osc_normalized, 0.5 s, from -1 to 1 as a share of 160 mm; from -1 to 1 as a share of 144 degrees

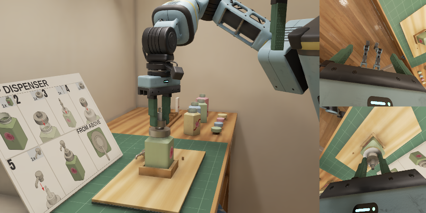R 484 -318 156, 0 0 -100, 95 32 0, 32. L 424 80 356, 0 0 -100, 0 -100 0, 110. Base. Camera 824 421 349, -41 -89 -19, -91 42 0

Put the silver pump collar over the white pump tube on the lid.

[0.000, 0.004, -0.004, -0.003, 0.001, -0.287, 0.16, 0.000, 0.000, 0.000, 0.000, 0.000, 0.000, -1.00, 0.000, 0.000, 0.000]
